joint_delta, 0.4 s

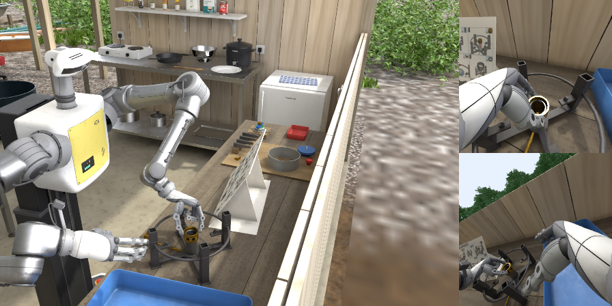R joints -36 73 27 122 -61 31 -156, 430 -356 251, 20 84 -50, 97 -23 0, 104, tips 9 -10 133, 25 112 135, 7 113 135, -11 113 131. L joints 111 17 -107 109 -129 72 -7, 533 -108 111, 27 -46 -85, -86 -52 1, 29, tips 13 -18 134, 16 -79 136, 7 -49 68, -11 -46 60. Torso joints 731. Base. Camera 875 -1099 933, -19 87 -45, 97 23 3

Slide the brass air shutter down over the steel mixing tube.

Rt500500500i500500500r500500500 L447464473474447508528485t503486498i502515497m500500501r500501500 B500500500
